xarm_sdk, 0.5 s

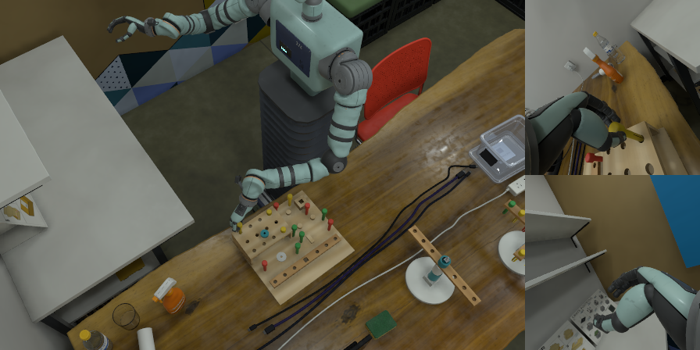R 525 -429 579, 97 -4 -23, -1 -99 15, 42, tips 13 12 104, 18 67 105, 3 67 105. L 511 254 159, 2 3 -100, -94 -33 -3, 14, tips 12 -26 104, 18 -52 105, 3 -53 105. Base. Camera 849 931 1809, -28 -41 -87, -80 60 -3
right.set_servo_cartesian([525.3, -428.6, 579.0, 146.1, -74.2, 32.6])
right.set_gripper_position(444)
right.move_thumb(12.8, 12.1, 104.3)
right.move_index(17.5, 66.5, 105.1)
right.move_middle(3.5, 67.2, 104.8)
left.set_servo_cartesian([510.5, 253.7, 159.3, -178.2, 1.2, -70.9])
left.set_gripper_position(146)
left.move_thumb(12.5, -26.3, 103.9)
left.move_index(17.8, -52.2, 104.6)
left.move_middle(3.2, -53.4, 105.1)
base.move(0.0, 0.0, 0.0)

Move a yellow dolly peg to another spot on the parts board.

right.set_servo_cartesian([525.4, -428.5, 578.9, 145.8, -74.2, 32.9])
right.set_gripper_position(447)
right.move_index(17.5, 66.3, 105.0)
right.move_middle(3.4, 67.0, 104.7)
left.set_servo_cartesian([510.5, 253.8, 101.4, -178.2, 1.1, -71.0])
left.set_gripper_position(0)
left.move_thumb(13.0, -33.3, 102.0)
left.move_index(17.5, -49.3, 103.7)
left.move_middle(3.5, -49.6, 103.8)
base.move(0.0, 0.1, 0.0)
